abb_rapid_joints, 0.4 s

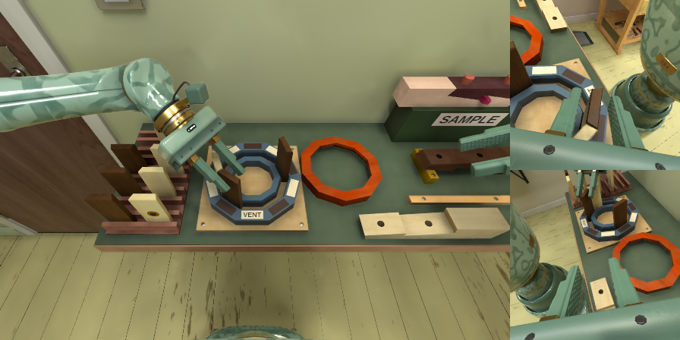R joints 5 61 28 121 -93 110 -83, 354 -301 226, 11 83 -55, 99 -14 -1, 34. L joints 92 39 -97 100 -62 74 -104, 392 44 119, -47 -66 -58, -81 58 -1, 34. Torso joints 306. Base. Head 0 54. Camera 152 0 472, 59 0 -81, 0 -100 0
T_ROB_R: MoveAbsJ [5.3,61.3,28.0,121.0,-92.5,110.0,-83.4], vmax, fine, tool0;
T_ROB_R: g_MoveTo 34.0;
T_ROB_L: MoveAbsJ [91.9,39.4,-96.9,100.2,-62.5,74.3,-104.0], vmax, fine, tool0;
T_ROB_L: g_MoveTo 34.3;
Set_torso [306.3];
Set_base [0.0,0.0,0.0];
Set_head [-0.1,54.0];

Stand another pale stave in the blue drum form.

T_ROB_R: MoveAbsJ [5.4,61.4,27.9,121.1,-92.5,109.9,-83.3], vmax, fine, tool0;
T_ROB_L: MoveAbsJ [96.2,42.9,-95.0,97.6,-62.1,81.5,-106.1], vmax, fine, tool0;
Set_head [-0.1,53.9];
